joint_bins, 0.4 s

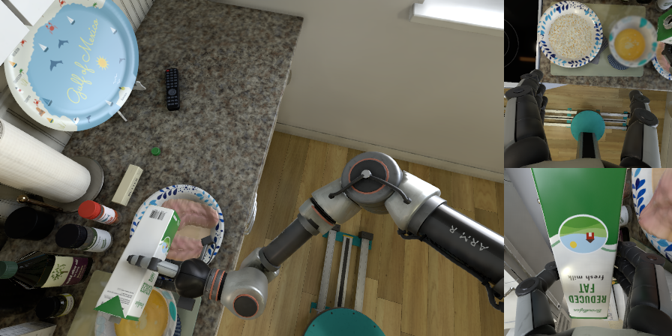R joints 58 40 -98 87 -45 -59 -45, 740 -214 141, 100 4 0, -1 19 -98, 62, tips 0 -42 145, 23 39 146, 0 38 147, -23 37 147. L joints 118 22 -116 103 -94 65 -7, 562 74 241, 44 0 -90, 0 -100 0, 126, tips 0 76 145, 23 -74 147, 0 -74 147, -23 -74 147. Torso joints 820. Camera 505 -274 712, 11 -35 -93, -96 -27 -2

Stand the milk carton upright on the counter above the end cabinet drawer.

123 142 141 138 128 137 178 95 128 128 128 128 128 128 128 128 128 128 128 128 128 128 128 128 128 128 128 255 128 128 128 128 128 128 128 128 128 128 128 128 128
